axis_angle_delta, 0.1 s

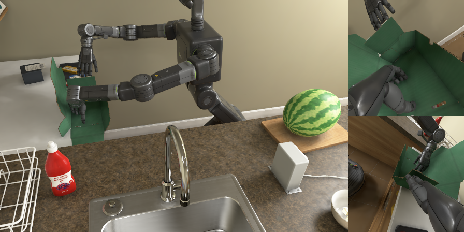R 562 -166 968, -5 -20 -98, 22 95 -20, 29, tips 55 103 74, 27 145 96, 4 150 106, -18 145 97, -40 123 85. L 633 109 857, 1 0 -100, -9 100 0, 63, tips 15 -7 124, 21 -83 125, 5 -87 125, -12 -85 121, -27 -87 109. Base. Camera 493 1383 1740, -21 -78 -59, -97 25 2

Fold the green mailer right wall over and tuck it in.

right position: -0.5 -0.4 -0.4; rotation: 0.48 -0.30 -0.83 3.6; gripper: 3.0; index: 0.1 0.1 -0.1; middle: 0.0 0.3 -0.4; ring: -0.1 0.0 0.0; little: 0.0 0.0 0.1
left position: -0.2 0.4 -1.4; rotation: 0.83 0.55 0.07 1.2; gripper: 4.8; thumb: 0.2 -0.5 0.0; index: 0.0 0.0 0.0; middle: 0.0 0.1 0.1; ring: 0.0 0.0 0.0; little: 0.0 0.0 0.0
base: 0.0 0.0 0.0
